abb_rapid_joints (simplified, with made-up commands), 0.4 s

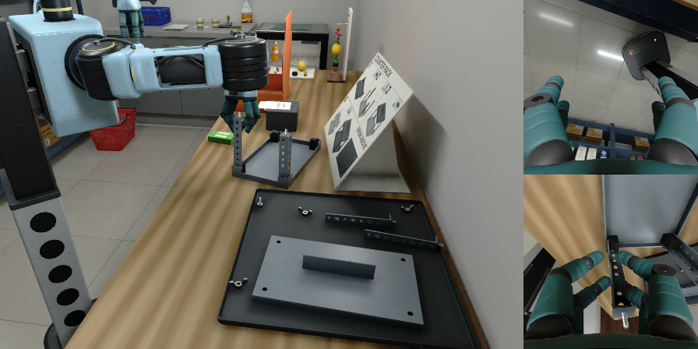R joints 97 47 -98 110 -82 100 -56, 405 -201 991, -19 -17 -97, 47 -88 6, 15, tips 19 -16 131, 19 15 131, -19 8 129, -19 -7 129. L joints 153 74 -116 128 -55 107 -64, 312 271 1173, 0 0 -100, -48 -88 0, 112, tips 19 66 131, 19 -66 131, -19 -66 131, -19 66 131. Torso joints 715. Base. Camera -140 -1043 1404, 52 70 -49, 81 -59 0
T_ROB_R: MoveAbsJ [96.8,47.4,-97.7,109.7,-81.7,99.7,-55.7], v10, fine, tool0;
T_ROB_R: g_MoveTo 15.0;
T_ROB_R: Set_thumb [18.6,-15.7,131.2];
T_ROB_R: Set_index [18.6,15.5,131.0];
T_ROB_R: Set_middle [-18.6,8.1,128.8];
T_ROB_R: Set_ring [-18.6,-6.9,128.5];
T_ROB_L: MoveAbsJ [153.0,73.7,-116.0,127.7,-55.3,107.3,-63.5], v10, fine, tool0;
T_ROB_L: g_MoveTo 111.7;
T_ROB_L: Set_thumb [18.6,66.1,131.0];
T_ROB_L: Set_index [18.6,-66.1,131.0];
T_ROB_L: Set_middle [-18.6,-66.1,131.0];
T_ROB_L: Set_ring [-18.6,66.1,131.0];
Set_torso [715.4];
Set_base [0.0,0.0,0.0];

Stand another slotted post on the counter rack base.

T_ROB_R: MoveAbsJ [94.5,47.6,-99.0,110.4,-84.2,97.3,-55.2], v60, fine, tool0;
T_ROB_R: g_MoveTo 15.1;
T_ROB_R: Set_thumb [18.6,-15.0,130.7];
T_ROB_R: Set_index [18.6,15.4,131.0];
T_ROB_R: Set_middle [-18.6,1.7,125.7];
T_ROB_R: Set_ring [-18.6,-0.6,125.5];
T_ROB_L: MoveAbsJ [152.9,73.7,-116.0,127.6,-55.4,107.3,-63.6], v10, fine, tool0;
Set_base [0.0,0.1,0.0];
